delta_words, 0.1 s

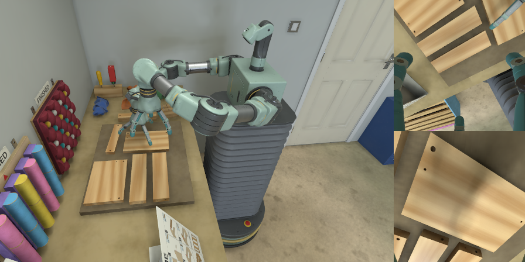R -256 814 959, 0 100 0, 99 0 12, 142, tips 0 -110 127, 93 54 130, -95 55 129. L -151 575 732, 0 100 0, -16 0 99, 142, tips 0 82 147, 71 -41 147, -71 -41 147. Base. Camera 900, 4 63 78, 100 -6 0

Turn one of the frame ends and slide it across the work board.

R right 2 down 32 away 1 tipaway 0t500500500i502501499m500500500 L right 0 B500500500
